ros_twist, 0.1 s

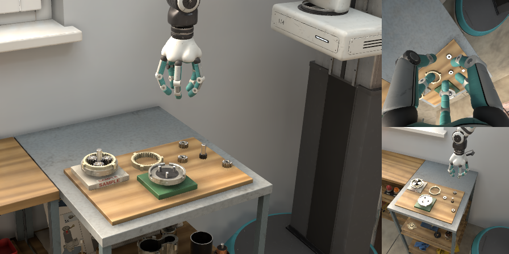R 516 -11 175, -1 0 -100, 4 100 0, 54, tips 0 -43 147, 30 -10 147, 18 25 147, -18 25 147, -30 -10 147. Camera 1293 1396 812, -45 -78 -42, -87 48 4

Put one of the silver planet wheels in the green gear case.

twist: {linear: {x: 0.001, y: 0.016, z: -0.088}, angular: {x: -0.01, y: -0.05, z: -0.04}}
gripper: {position: 0.042}
thumb: {thumb_x: 0.000, thumb_y: 0.033, thumb_z: 0.004}
index: {index_x: -0.033, index_y: 0.007, index_z: -0.004}
middle: {middle_x: -0.010, middle_y: -0.014, middle_z: 0.000}
ring: {ring_x: 0.010, ring_y: -0.014, ring_z: 0.000}
little: {little_x: 0.033, little_y: 0.007, little_z: -0.004}
